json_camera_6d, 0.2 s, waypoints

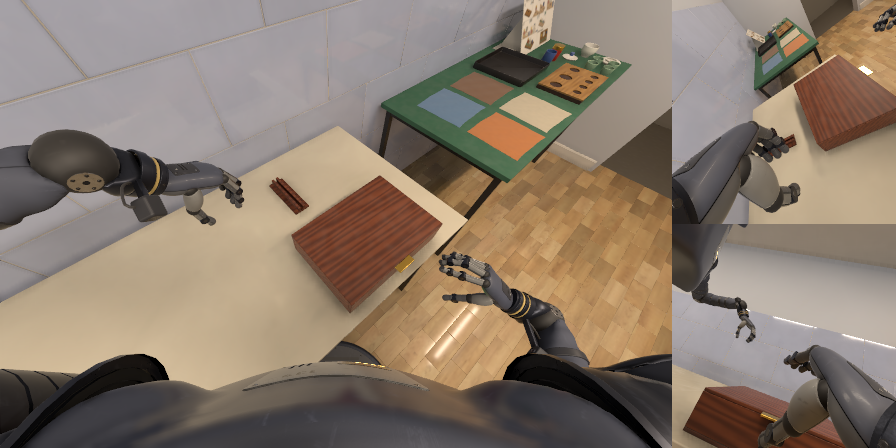R 264 142 567, -88 -1 48, -30 -77 -56, 96, tips 15 -11 123, 21 104 125, 4 106 125, -13 106 122, -28 103 103. L -230 -28 486, 0 54 84, -64 64 -42, 45, tips 14 -17 124, 21 -77 125, 4 -77 125, -12 -78 122, -27 -80 109. Base. Head 0 57. Camera 707, 0 -54 -84
{"right": {"position": [0.264, 0.142, 0.567], "rotation": [-0.376, 0.632, -0.677, -0.299, -0.775, -0.557], "gripper": 0.096, "thumb": [0.015, -0.011, 0.123], "index": [0.021, 0.104, 0.125], "middle": [0.004, 0.106, 0.125], "ring": [-0.013, 0.106, 0.122], "little": [-0.028, 0.103, 0.103]}, "left": {"position": [-0.230, -0.028, 0.486], "rotation": [0.768, 0.539, -0.347, -0.641, 0.645, -0.416], "gripper": 0.045, "thumb": [0.014, -0.017, 0.124], "index": [0.021, -0.077, 0.125], "middle": [0.004, -0.077, 0.125], "ring": [-0.012, -0.078, 0.122], "little": [-0.027, -0.080, 0.109]}, "base": [0.000, 0.000, 0.000], "head": [-0.001, 0.999]}

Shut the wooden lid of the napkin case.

{"right": {"position": [0.264, 0.142, 0.565], "rotation": [-0.376, 0.632, -0.677, -0.298, -0.775, -0.558], "gripper": 0.096, "thumb": [0.015, -0.012, 0.123], "index": [0.021, 0.105, 0.124], "middle": [0.004, 0.106, 0.125], "ring": [-0.013, 0.107, 0.122], "little": [-0.028, 0.105, 0.102]}, "left": {"position": [-0.230, -0.028, 0.486], "rotation": [0.768, 0.539, -0.347, -0.641, 0.645, -0.416], "gripper": 0.045, "thumb": [0.015, -0.017, 0.124], "index": [0.021, -0.076, 0.125], "middle": [0.004, -0.076, 0.125], "ring": [-0.012, -0.078, 0.122], "little": [-0.027, -0.079, 0.109]}, "base": [0.000, 0.000, 0.000], "head": [0.000, 0.999]}
